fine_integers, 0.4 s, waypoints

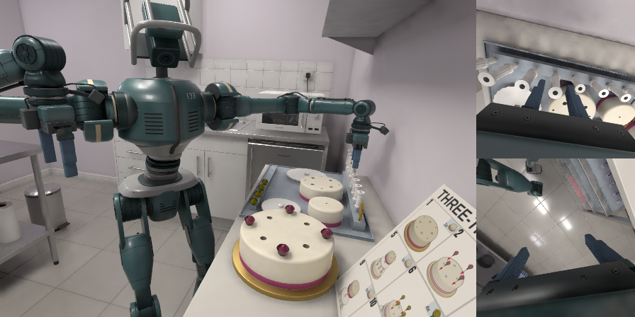R 302 -308 252, 0 0 -100, 96 29 0, 110. L 375 623 132, 0 0 -100, 64 -77 0, 41. Base. Camera 927 -282 438, -79 53 -30, 54 84 4
30154,-30763,25245,18694,25230,-46,11000,37513,62287,13173,29517,10696,14,4076,0,0,0

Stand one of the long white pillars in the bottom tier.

30159,-30758,25243,18694,25229,-48,11000,37504,62260,12588,29513,10689,37,4076,23,-10,3
